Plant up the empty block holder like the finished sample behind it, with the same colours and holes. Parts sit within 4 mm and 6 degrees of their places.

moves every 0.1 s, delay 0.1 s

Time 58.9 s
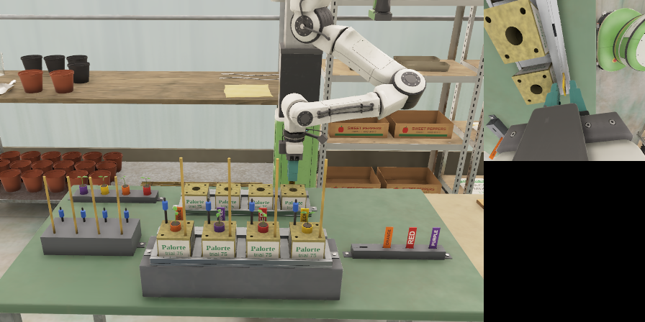C524 R540664583500600500503500600022e622593588

R511463486
R520470472
R528479462
R532486457
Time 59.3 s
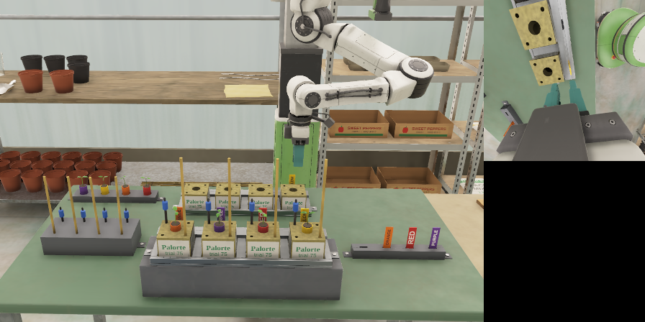C524 R545649576500600500503500600022e627583587

R533490455
R533493455
R533495455
R533498455
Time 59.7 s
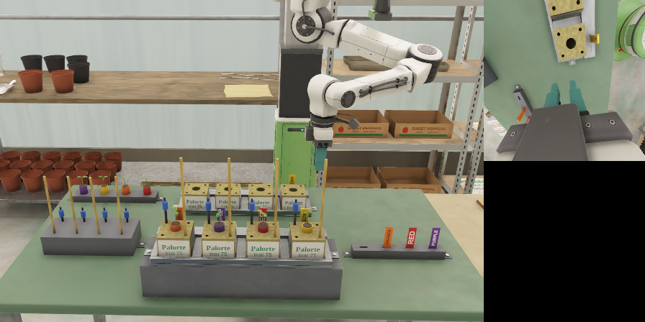C524 R558645558500600500503500600022e633575591

R533500455e501490498
R533501454
R533502455
R533504455
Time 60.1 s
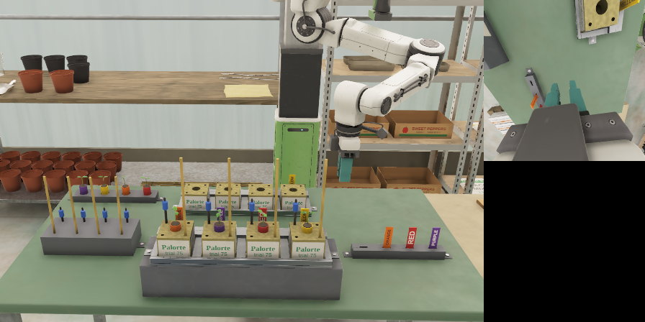C524 R573644538500600501503499600022e634571591

R533507455
R532510456
R531515459
R527523463e484509483
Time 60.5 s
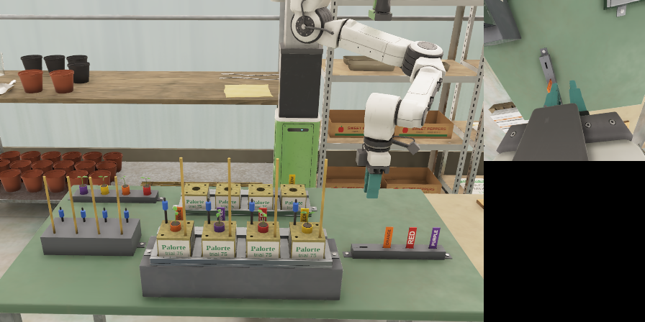C524 R587647518499600501503499600022e630573587

R521530471
R511534485
R502534496
R499527500
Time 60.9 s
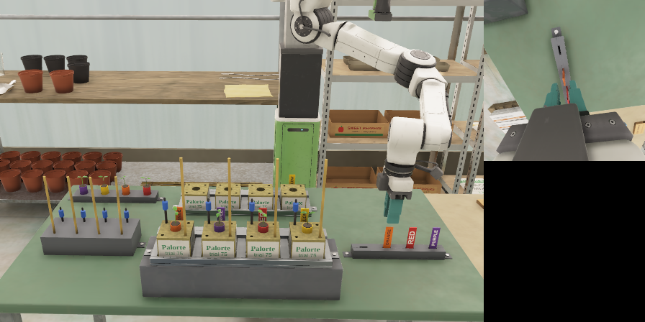C524 R596659506499600501503499600022e624578581

R499517501
R500508501
hold
hold
